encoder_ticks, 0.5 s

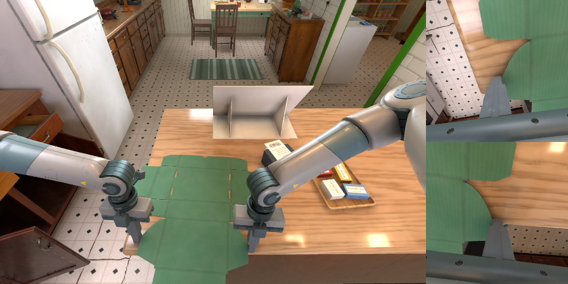R joints 91 23 -127 130 -101 58 107, 343 -98 16, -21 0 -98, 0 -100 0, 0. L joints 86 52 -122 134 -105 68 83, 346 260 16, -20 0 -98, 0 -100 0, 0. Torso joints 848. Base. Camera 137 7 663, 71 5 -70, 7 -100 0
3087,2305,607,3523,895,2708,3260,0,3030,2644,662,3570,855,2827,2993,0,848,0,0,2048

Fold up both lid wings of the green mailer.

3123,2272,658,3531,960,2719,3278,0,3050,2637,671,3584,877,2837,3003,0,847,0,0,2048
